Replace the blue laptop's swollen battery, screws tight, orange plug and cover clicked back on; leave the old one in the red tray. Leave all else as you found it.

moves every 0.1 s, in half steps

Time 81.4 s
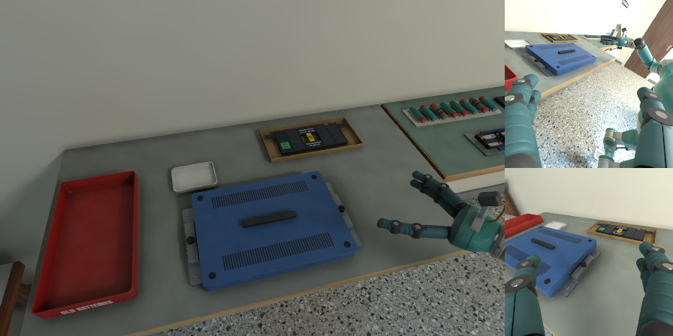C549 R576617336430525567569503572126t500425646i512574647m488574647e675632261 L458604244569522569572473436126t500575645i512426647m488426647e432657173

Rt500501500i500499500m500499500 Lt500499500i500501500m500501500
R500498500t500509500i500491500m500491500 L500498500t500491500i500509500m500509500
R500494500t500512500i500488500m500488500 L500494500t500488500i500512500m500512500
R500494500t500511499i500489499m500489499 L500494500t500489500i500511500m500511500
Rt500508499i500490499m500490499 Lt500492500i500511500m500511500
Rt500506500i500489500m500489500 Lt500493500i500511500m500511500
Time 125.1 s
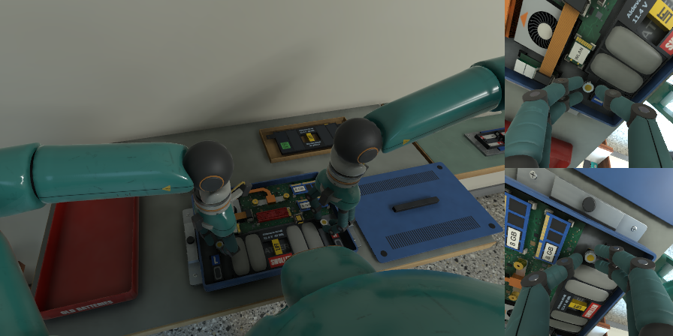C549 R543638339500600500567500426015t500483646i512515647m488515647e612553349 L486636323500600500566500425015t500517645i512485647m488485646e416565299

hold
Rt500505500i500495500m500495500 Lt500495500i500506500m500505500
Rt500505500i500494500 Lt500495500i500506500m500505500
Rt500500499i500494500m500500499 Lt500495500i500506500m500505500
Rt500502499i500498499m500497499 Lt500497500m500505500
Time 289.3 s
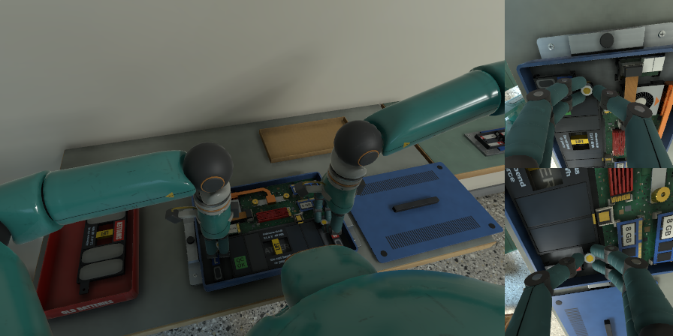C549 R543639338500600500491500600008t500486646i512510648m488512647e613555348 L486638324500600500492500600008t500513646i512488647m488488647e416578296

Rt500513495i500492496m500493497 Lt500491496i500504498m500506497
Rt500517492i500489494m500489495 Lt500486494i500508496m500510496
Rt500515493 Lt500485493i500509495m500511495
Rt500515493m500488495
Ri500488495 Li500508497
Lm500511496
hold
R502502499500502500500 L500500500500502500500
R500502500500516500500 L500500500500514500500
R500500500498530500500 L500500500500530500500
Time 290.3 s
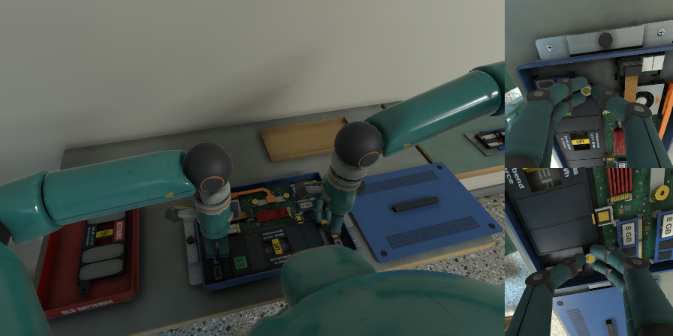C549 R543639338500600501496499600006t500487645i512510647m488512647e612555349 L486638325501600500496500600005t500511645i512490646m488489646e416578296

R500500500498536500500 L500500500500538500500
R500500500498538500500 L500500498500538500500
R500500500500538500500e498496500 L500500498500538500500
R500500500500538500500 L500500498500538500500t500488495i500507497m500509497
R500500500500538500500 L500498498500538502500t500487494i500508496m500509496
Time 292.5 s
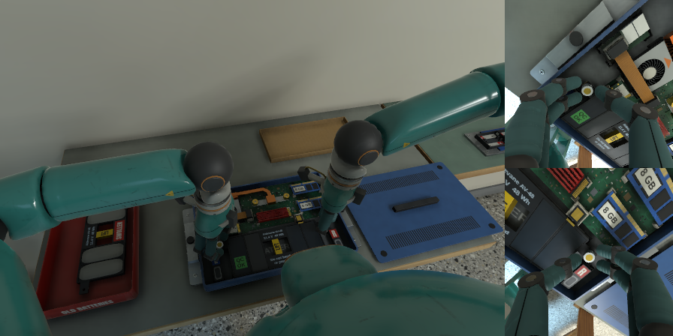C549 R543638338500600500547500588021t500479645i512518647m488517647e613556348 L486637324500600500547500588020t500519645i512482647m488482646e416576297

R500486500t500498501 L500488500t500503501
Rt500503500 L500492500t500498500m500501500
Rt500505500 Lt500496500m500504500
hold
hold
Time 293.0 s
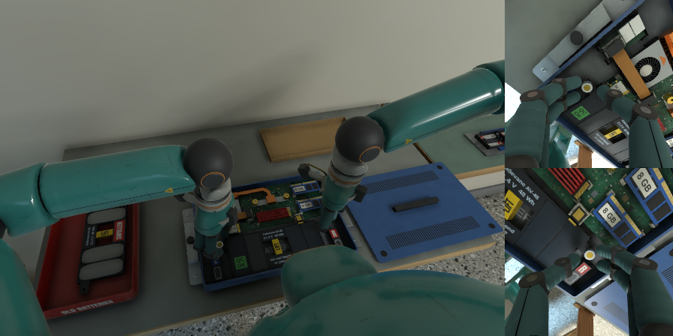C549 R543637338500600500547500588020t500481646i512518647m488518647e613555348 L486635324500600500547500588020t500519646i512482647m488481647e416575297

hold
hold
hold
L502500500
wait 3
R500500500500490500500 L498500500500490500500
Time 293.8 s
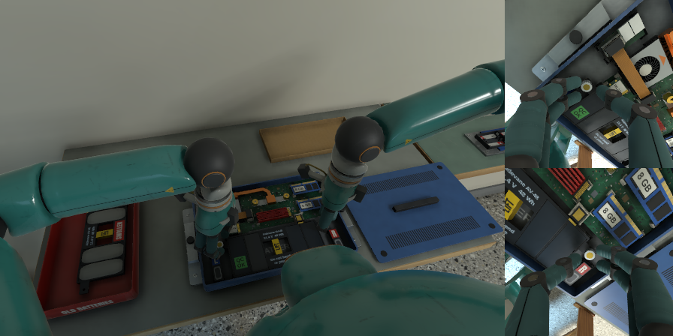C549 R543637338500600500547500588019t500481646i512518647m488518647e613555348 L487635324500600500547500588019t500518646i512482647m488483647e416575297

R500500500500480500500 L498500500500480500500
R500500500500472500500 L500500500500472500500
R500500500502466500500 L500500500500466500500
R500500500502462500500 L500502502500464500500
R500500498500462500500 L500502502500462500500
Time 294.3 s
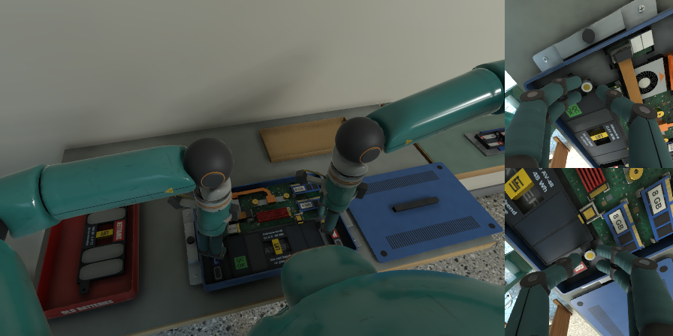C549 R543637338500600500521500598019t500481646i512518647m488518647e613555348 L486635325500600500522500598019t500518646i512482647m488483647e416576297

R500502500500464500500 L498500500500462500500
R502502500500464500500e498492501 L498500500500464500500e500498500
R502500500500466500500 L500500500500468500500
R500500500500472500500 L500502500500472500500
R500508500500484500500 L500508500500482500500
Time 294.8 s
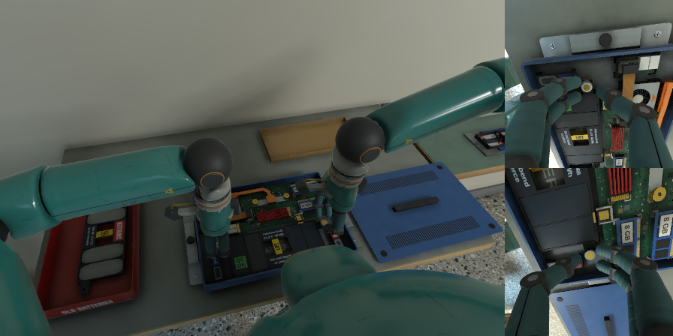C549 R543637338500600500489500599019t500481646i512518647m488518647e613554348 L486636324500600500489500599019t500518646i512482647m488483647e416577296

R500514500500494500500 L500512500
R500510500500498500500 L500510500
hold
hold
Rt500505500i500496500m500496500 Lt500494500i500504500m500505500
Rt500506500i500495500m500495500 Li500505500m500506500
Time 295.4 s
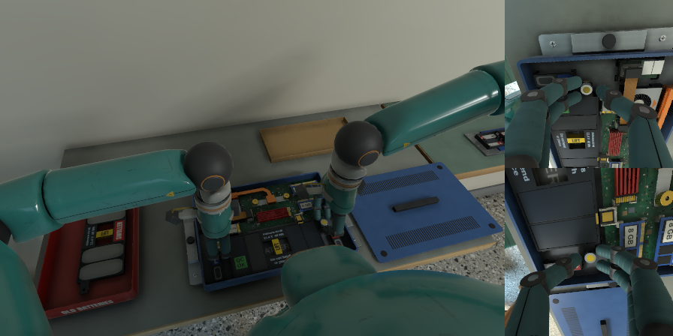C549 R543639338500600500486500599018t500482646i512517647m488517647e613555349 L486637325500600500486500599017t500517646i512483647m488483647e416578296

Rt500506500i500495500m500495500 Lt500493499i500505500m500506499
R500500500t500506500i500495500m500495500 Lt500493499i500505500m500506499
Rt500502499i500495500m500495500 Lt500499500i500505500m500503500
Rt500502499i500499500m500499500 Lt500497498i500502499m500502499
Rt500507497i500496498m500496498 Lt500492496i500505497m500505497
Rt500512495i500493497m500493497 Lt500487494i500508496m500508496
Rt500514494i500491496m500491496 Li500509496m500509496
hold
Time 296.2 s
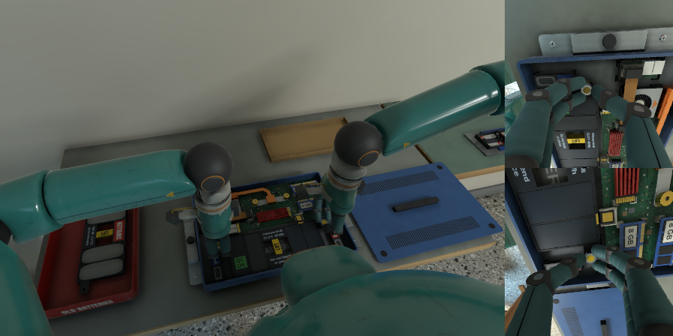C549 R543639338500600500486500599007t500488646i512511647m488512647e612555349 L486638325500600500486500599006t500511645i512488647m488489646e416578296

Rt500511495i500493497
Rt500510496i500494498m500492497
R500500500500502500500 L500498500500502500500
R500500500500512500500 L500498500500512500500
R500500500500524500500 L500498500500524500500
R500500502500530500500 L500498500500530500500
R500500502500532500500i500493497m500494497 L502500500500532500500
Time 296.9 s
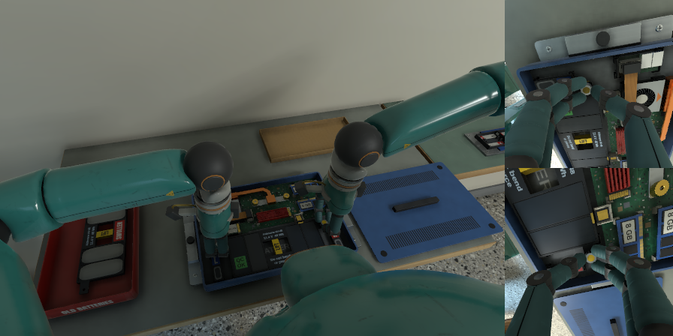C549 R543639337500600500501500600005t500488646i512511647m488510646e613555349 L486637325501600500501500600005t500511645i512489646m488489646e416578296

R500500502500532500500 L500500500500532500500
R500500502498532500500t500511495i500493497 L500500500500530500500
R500500502498532500500t500512495i500492497m500494498 L500500500500530500500
R500500502500530500500t500513495 L500500500500530500500
R500500502500518500500m500493497 L500500500500518500500m500507498
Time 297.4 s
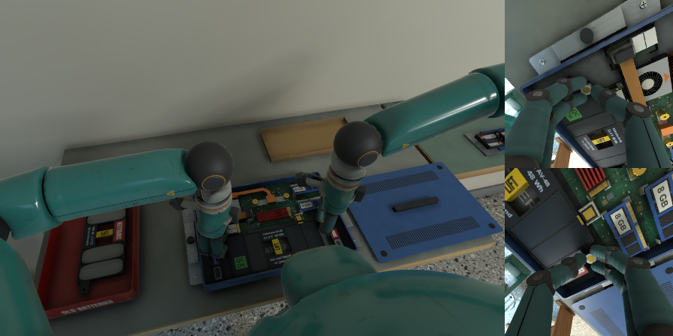C549 R543639337500600500530500595004t500489646i512510646m488510646e613557349 L486637325500600500530500595004t500511645i512489646m488491646e416577297

Ri500493497 L500500500500506500500
R501500502
hold
Rt500509496i500495498m500494498 Lt500492497i500506498m500504498
Rt500503498i500498499m500498499 Lt500497499i500502499m500501499
Rt500499500i500501500m500501500 Lt500501500i500499500m500499500
Rt500498500i500503500m500502500 Lt500502500i500498500m500498500
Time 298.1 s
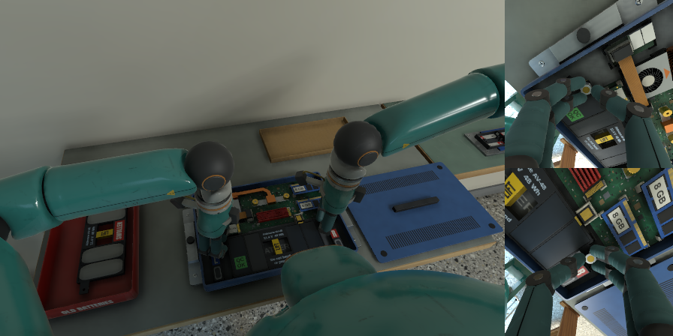C549 R543639338500600500532501595007t500487646i512510646m488511646e613557349 L487637325501600500532500595006t500512645i512487646m488490646e416577297

Rt500497500i500504500m500504500 Lt500503500i500497500m500497500
Rt500497500i500505500m500505500 Lt500504500i500496500m500495500
Rt500495499i500507500m500506500 Lt500505500i500494500m500493500
Ri500504500m500503500 Li500497500m500493500
Lt500504500i500499500m500496500
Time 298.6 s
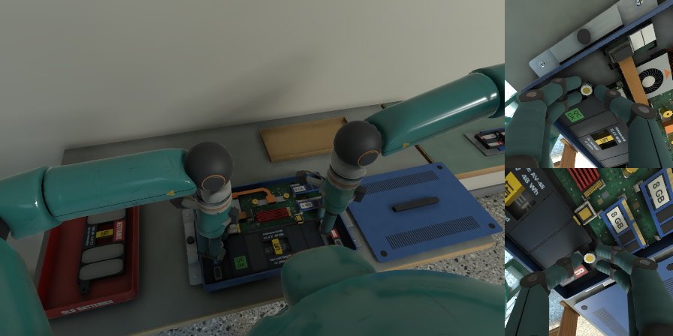C549 R543639338500600500532500595018t500482645i512517646m488517646e613557349 L486637325500600500532500595017t500516645i512482646m488482646e416577297

Lm500499500
R499498498t500498501m500500501 L500498500t500504500
R500490498 L500490500t500504501
R500484500 L502484500
L500488500t500500501
R500496500t500501500
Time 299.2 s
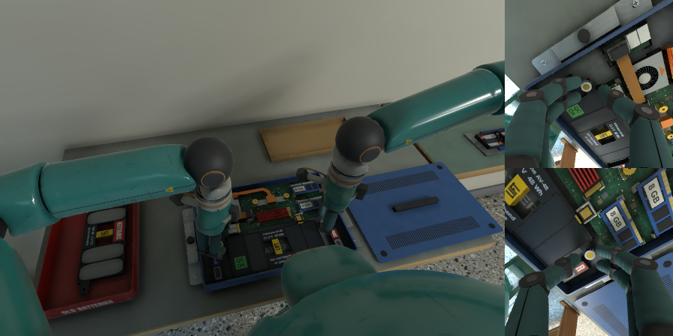C549 R543637338500600500532500595020t500481646i512517646m488517647e613555348 L486635325501600500533500595021t500520646i512482646m488482646e416575297

Lt500498500
hold
hold
L500502500500492500500
L500502500500484500500
L500502500500478500500
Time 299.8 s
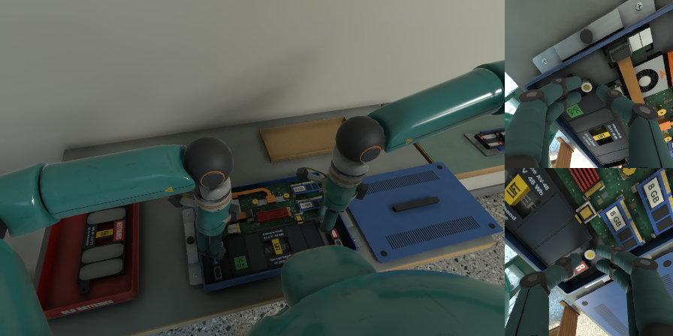C549 R543636338500600500532500595018t500482646i512517646m488517647e613555348 L486635324501600500527500596019t500519646i512482646m488482646e416576297

L500500500500472500500
L500502500500468500500
L500502500500470500500
L500502500500474500500
L500502502500480500500
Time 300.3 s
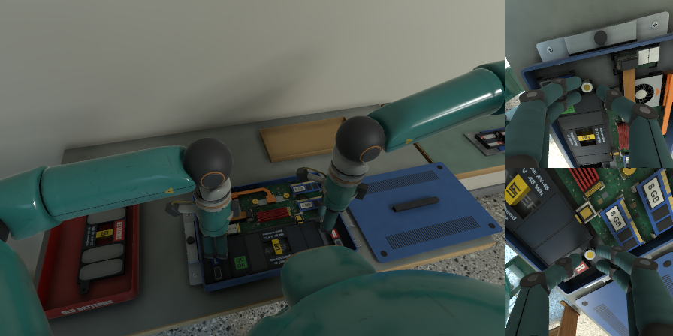C549 R543636338500600500532500595018t500482646i512517646m488517647e613555348 L486636324501600500500500600019t500519646i512482646m488482646e416577296

L500508500500488500500
L500512500
hold
L500504500
hold
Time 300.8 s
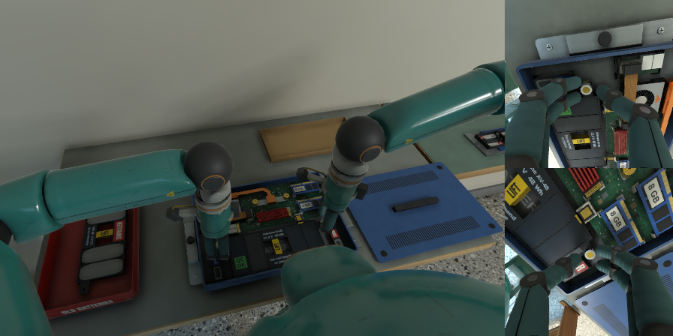C549 R543636338500600500532500595018t500482646i512517646m488517647e613555348 L486638325501600500495500600019t500519646i512482646m488482646e416578296

hold
Lt500495500i500503501m500503501
Lt500494500i500504501m500504501
Lt500494500i500504500m500504500
Lt500494500i500506500m500506500
Lt500494500i500506500m500506500
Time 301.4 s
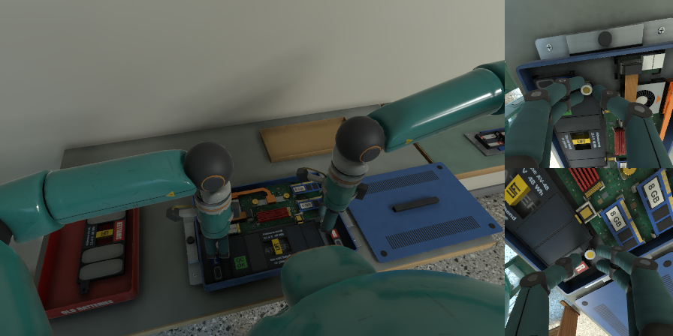C549 R543636338500600500532501595018t500482646i512517646m488517647e613555348 L486638325501600500495500600009t500512646i512486647m488486647e416578296

Lt500500499i500501500m500505500
Lt500496498i500504498m500502499
L500500500t500490496i500508497m500506497
Lt500485494i500511496m500509496
Lt500488495i500509496m500507497
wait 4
L500500500500502500500
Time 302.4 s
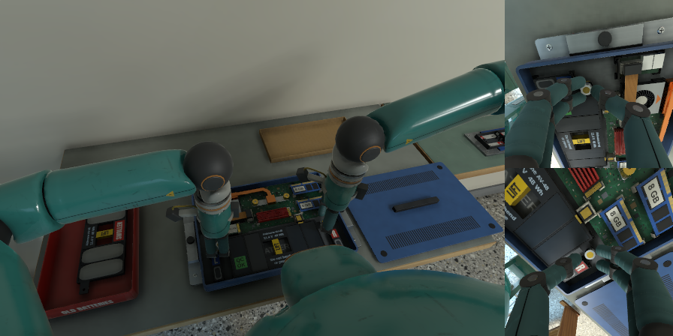C549 R543636338500600500532500595018t500482646i512517646m488517647e613555348 L486638325501600500495500600005t500511646i512488647m488489647e416578296

L500500500500514500500
L500498500502528500500
L500498498501536502500e501486504
L500500498500536502500
L500500500500522500500
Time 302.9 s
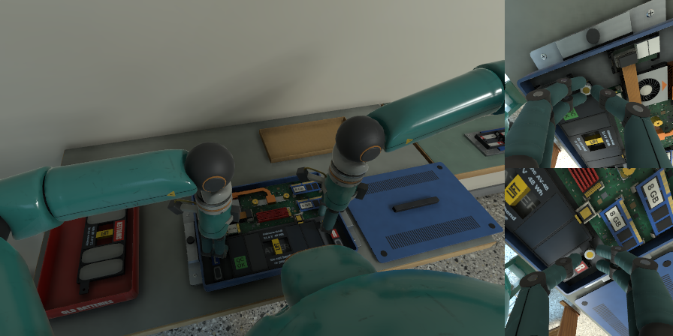C549 R543636338500600500532500595018t500482646i512517646m488517647e613555348 L486638325500600500519500598005t500511646i512488647m488490646e417577297

Lt500487494i500510496m500507497
Lt500489495m500506498
Lt500487494m500507497
Lt500490496i500508497m500506498
Lt500497499i500503499m500502499
Lt500501500i500499500m500499500
Lt500502500i500498500m500498500
Lt500503500i500497500m500496500
Lt500504500i500496500m500495500
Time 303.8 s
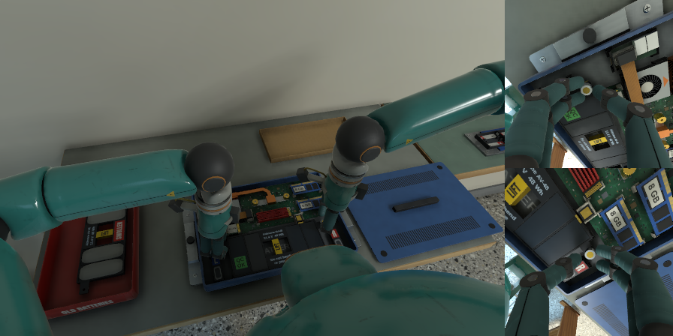C549 R543636338500600500532500595018t500482646i512517646m488517647e613555348 L486638325500600500522500597011t500514646i512485647m488487646e416576297

Lt500506500i500495500m500494500
Li500498499m500495500
Lm500498500
hold
L500498500t500501499
L500490500
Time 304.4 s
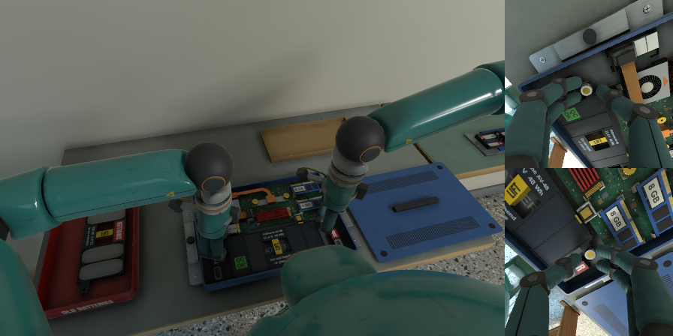C549 R543636338500600500532501595018t500482646i512517646m488517647e613555348 L486638325500600500522500597019t500519646i512483646m488482646e416576297

L500484500i500500501
L500488500
Lt500499500
hold
hold
R500498500t500497500i500503501m500503500 L500496500t500501500i500499499m500499500
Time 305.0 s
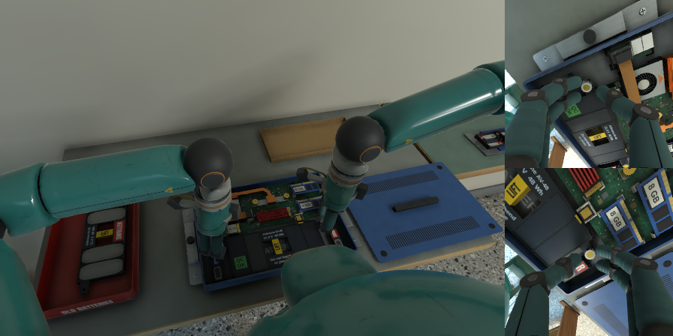C549 R543636338500600500532501595019t500482646i512517646m488517647e613555348 L486635325500600500522500597019t500518645i512482647m488482646e416575297

R500494500 L500492500
R500488500 L500486502i500499500
R504484501 L498480510
R525478508i500501500 L485472535500506500500
R552472515500498498500e553470478 L474470562500514500500
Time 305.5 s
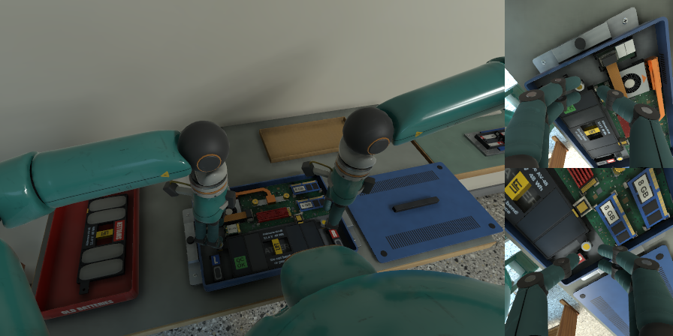C549 R547632339500600500532500595024t500479646i512520647m488520647e616553347 L484630330500600500525500597021t500520645i512481647m488481646e416572297

R575476521502488499500e575468465 L472480573500532500500
R588486526502478500500e588476452 L472492573500548500500
R592494527500470500500 L472500569500554500500
R594498527500466500500 L473500567500556500500
R594502527500464498500 L471500567502558500500
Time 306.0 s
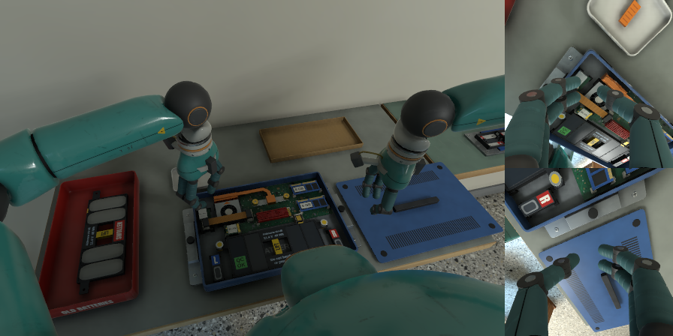C549 R571629346499600500508500600024t500479646i512520647m488520647e639547334 L476628349501600499566500575021t500520645i512481647m488481646e419569300

R596500528500464498500 L471500569502558500500
R594500527500464500500 L473500567501558502500
R592504527500466500500 L473500567501556502500
R581514524500472498500 L473510566502550500500
R566524518500480498500 L472520561500542500500
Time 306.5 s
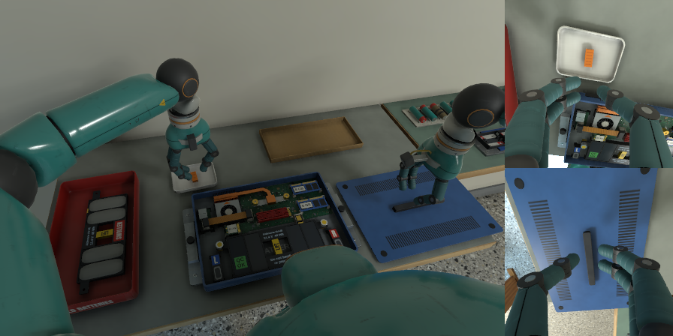C549 R595631352500600500479500598024t500479646i512520647m488520647e654545317 L469630367501600500594500535021t500520645i512481647m488481646e425569306

R546530513500488500500 L477530550500528500500
R533532510 L485534535502514500500
R517520506 L494524515
hold
L500500500
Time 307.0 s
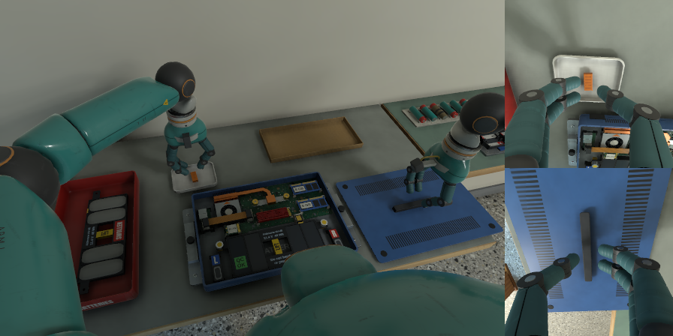C549 R601636354500600500475500597024t500479646i512520647m488520647e656546314 L466635374500600500597500525021t500520645i512481647m488481646e429571309

hold
hold
L500504500500498500500
L500508500500496500500
L500512498500496500500
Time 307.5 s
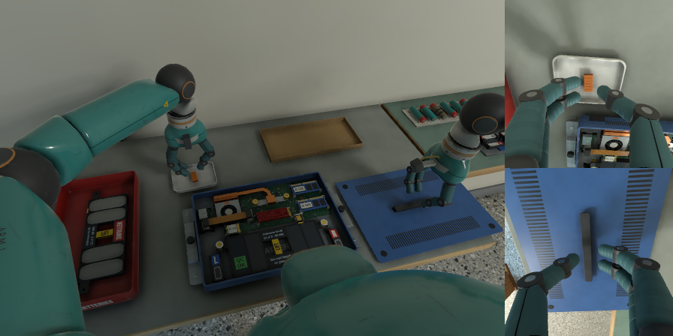C549 R601636354500600500475500597024t500479646i512520647m488520647e656546314 L466636374500600500596500527021t500520645i512481647m488481646e429572309

L499512498500496500500
L499512498500496500500
L500512500500496500500
L500512500500496500500
L500510500500496500500
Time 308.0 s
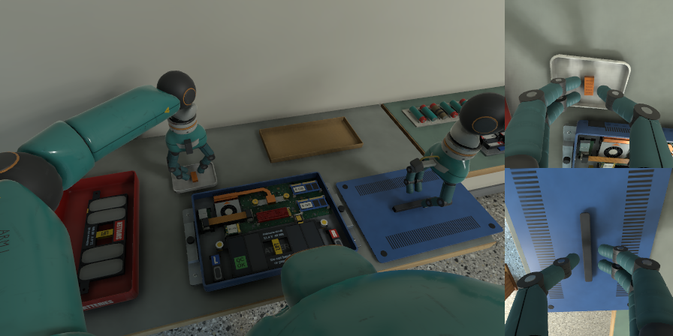C549 R601636354500600500475500597024t500479646i512520647m488520647e656546315 L466640373500600500595500531021t500520645i512481647m488481646e429573308

L500510500
L500512500
L498512500
L498510500500498500500
L500510500
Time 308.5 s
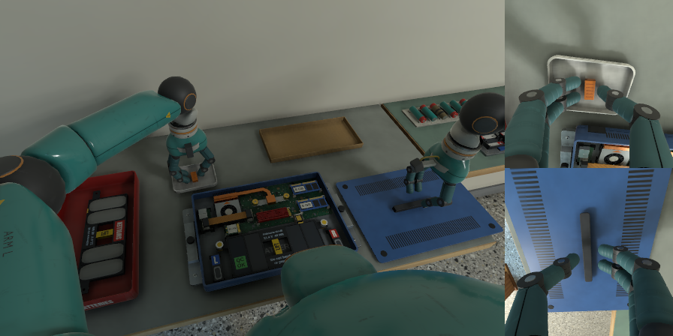C549 R601636354500600500475500597024t500479646i512520647m488520647e656546315 L466642373500600500595500532021t500520645i512481647m488481646e429575308

L500512500
L500500500
hold
hold
Lt500500501
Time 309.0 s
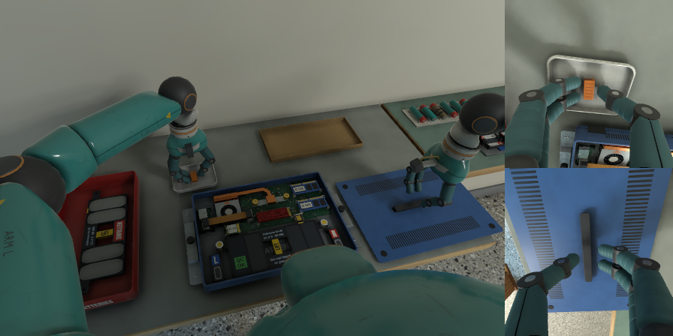C549 R601636354500600500475500597024t500479646i512520647m488520647e656546315 L466642373500600500595500532021t500520645i512482647m488481646e430575308

hold
hold
Lt500495500i500505500m500504500
hold
Lt500494500i500505500m500504500
Lt500495500i500505500m500504500
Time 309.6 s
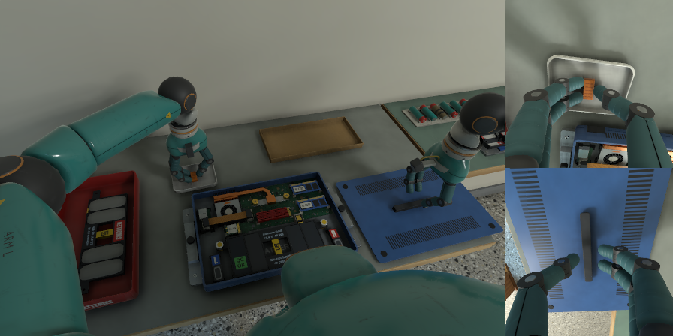C549 R601636354500600500475500597024t500479646i512520647m488520647e656546314 L466642373500600500595500532011t500514646i512486647m488485647e430575308

Lt500495500i500505500m500504500
Lt500498499i500502499m500501500
Lt500495498i500504498m500502499
Lt500492496i500506497m500505498
Lt500491496i500507497m500506497
hold
Lt500491497m500506498
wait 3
L500498500
L500490500
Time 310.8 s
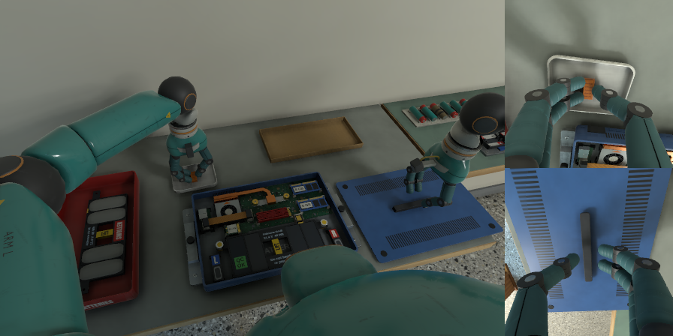C549 R601636354500600500475500597024t500479646i512520647m488520647e656546315 L466642373500600500595500532009t500513646i512487647m488486646e429575308

L500478500
L500464500
L500462500
L502478500
L500494500
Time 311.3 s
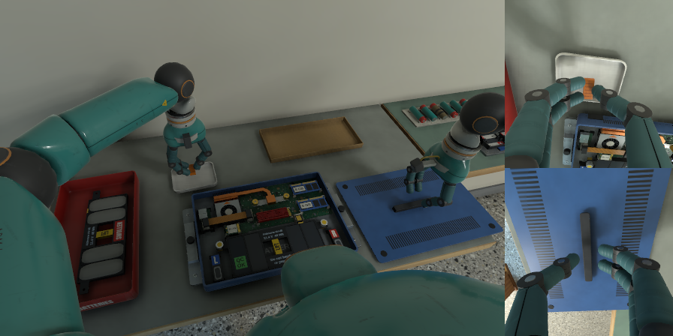C549 R601636354500600500475500597024t500479646i512520647m488520647e656546314 L466635373500600500595500532009t500512646i512487647m488486646e429571308

L500500500
hold
L505496497
L521486489
L543476478
L566472467
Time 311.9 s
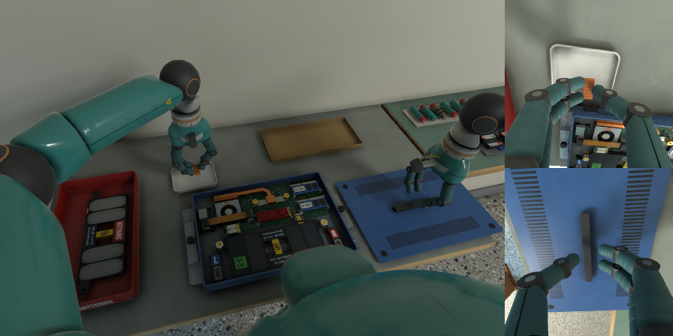C549 R601636354500600500475500597024t500479646i512520647m488520647e656546314 L471632371500600500595500532009t500512646i512487647m488486646e429570308

L580474460500502500500
L585484455
L587494456498502500500
L587498456498504500500
L588500454
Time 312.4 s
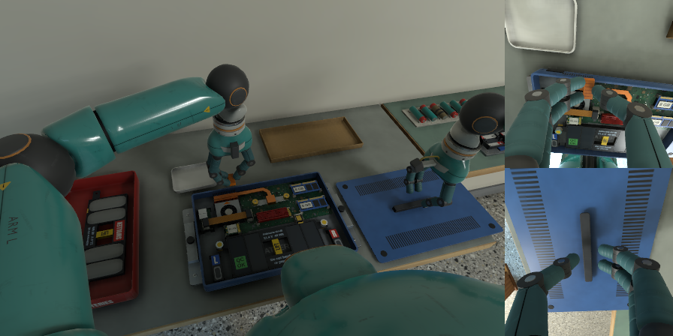C549 R601636354500600500475500597024t500479646i512520647m488520647e656546315 L494628359500600500595500530009t500512646i512487647m488486646e435569312

L586500453500502498500
L585500455500504498500
L587500456
L585502457498502500500
L578506460498502500500
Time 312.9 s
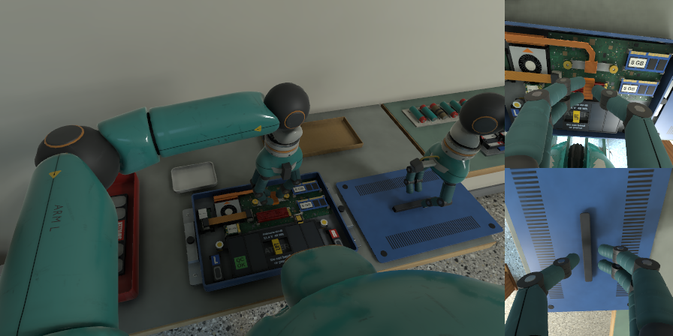C549 R601636354500600500475500597024t500479646i512520647m488520647e656546315 L517628346500600500596500528009t500512646i512487647m488486646e448571318

L566510465
L552514474500502498500
L535514482
L517508490
L505502497
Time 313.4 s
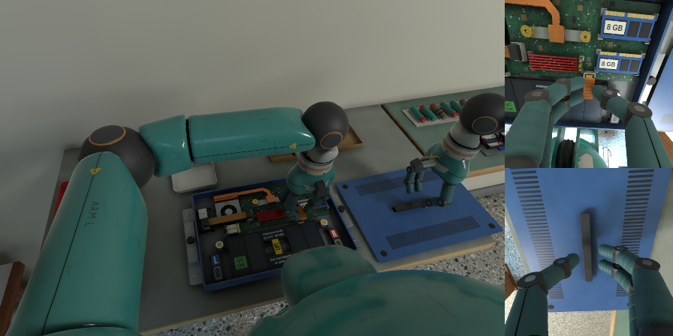C549 R601636354500600500475500597024t500479646i512520647m488520647e656546315 L530631340501600500596499527009t500512646i512487647m488486646e457573320

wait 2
L500502502
L500506500
L500510498
L500512498
L500510498500498500500
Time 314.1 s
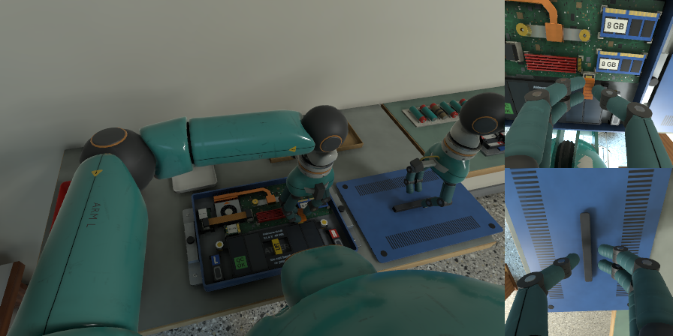C549 R601636354500600500475500597024t500479646i512520647m488520647e656546315 L530633340501600500596499527009t500512646i512487647m488486646e457574320

L500510498
L500512500
L500512500
L500512500
L500512500
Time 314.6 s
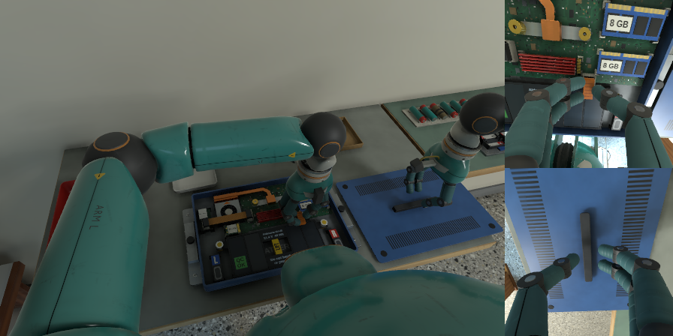C549 R601636354500600500475500597024t500479646i512520647m488520647e656546315 L530636339501600500596499527009t500512646i512487647m488486646e457576320

L500512500
L500510500
L500500500
hold
L500500500
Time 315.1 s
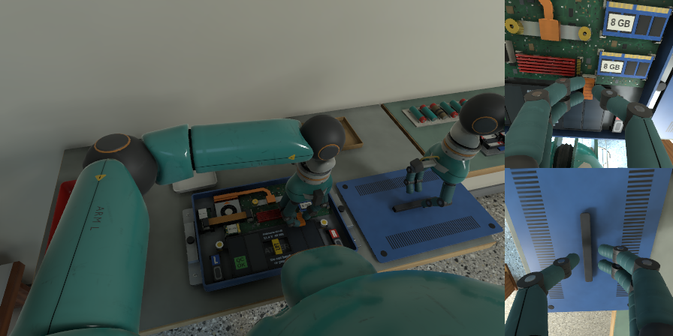C549 R601636354500600500475500597024t500479646i512520647m488520647e656546315 L530637339501600500596499527009t500512646i512487646m488486646e457576320

hold
hold
hold
Lt500494498i500505499m500504499
Lt500499500i500501500m500501500
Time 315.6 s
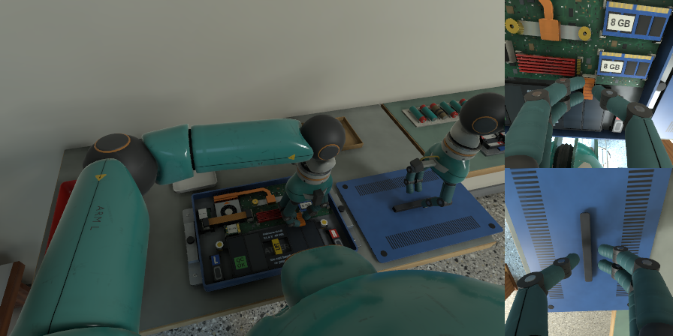C549 R601636354500600500475500597024t500479646i512520647m488520647e656546315 L530637339501600500596499527009t500513646i512487647m488486646e457576320

Lt500501500i500499500m500499500
L500500500t500502500i500498500m500498500
Lt500503500i500497500m500496500
Lt500506500i500495500m500495500
Li500496500m500497500
Lm500499500
